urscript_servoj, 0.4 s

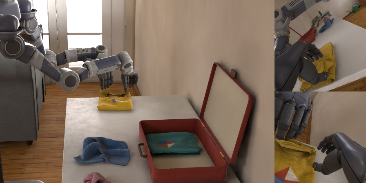R joints -23 56 -5 39 39 -66 -54, 594 154 82, 4 14 -99, 28 95 14, 39, tips 15 20 124, 21 74 126, 4 74 126, -13 74 122, -28 76 109. L joints 55 39 -52 68 92 -95 -89, 468 208 66, 3 -43 -90, -7 90 -43, 45, tips 15 -17 124, 21 -77 125, 4 -77 125, -13 -77 121, -28 -79 109. Torso joints 550. Base. Camera 420 -1970 858, 10 93 -35, 99 -10 2
servoj([-0.4003, 0.9768, -0.0841, 0.6867, 0.6829, -1.1443, -0.9418]) # right
rq_move(152) # right
set_thumb([0.015, 0.020, 0.124]) # right
set_index([0.021, 0.074, 0.126]) # right
set_middle([0.004, 0.074, 0.126]) # right
set_ring([-0.013, 0.074, 0.122]) # right
set_little([-0.028, 0.076, 0.109]) # right
servoj([0.9649, 0.6765, -0.9045, 1.1885, 1.6085, -1.6601, -1.5451]) # left
rq_move(137) # left
set_thumb([0.015, -0.017, 0.124]) # left
set_index([0.021, -0.077, 0.125]) # left
set_middle([0.004, -0.077, 0.125]) # left
set_ring([-0.013, -0.077, 0.121]) # left
set_little([-0.028, -0.079, 0.109]) # left
set_torso([0.550])
set_base([0.000, 0.000, 0.0000])

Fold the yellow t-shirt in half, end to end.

servoj([-0.3431, 0.8894, -0.0531, 0.8713, 0.7166, -1.2092, -0.9361]) # right
rq_move(133) # right
set_thumb([0.015, 0.016, 0.124]) # right
set_index([0.021, 0.076, 0.126]) # right
set_middle([0.004, 0.077, 0.126]) # right
set_ring([-0.013, 0.078, 0.122]) # right
set_little([-0.028, 0.079, 0.109]) # right
servoj([1.0054, 0.6768, -0.9240, 1.3653, 1.5093, -1.6301, -1.3585]) # left
rq_move(117) # left
set_thumb([0.015, -0.014, 0.124]) # left
set_index([0.021, -0.080, 0.125]) # left
set_middle([0.004, -0.081, 0.125]) # left
set_ring([-0.013, -0.081, 0.121]) # left
set_little([-0.027, -0.083, 0.109]) # left
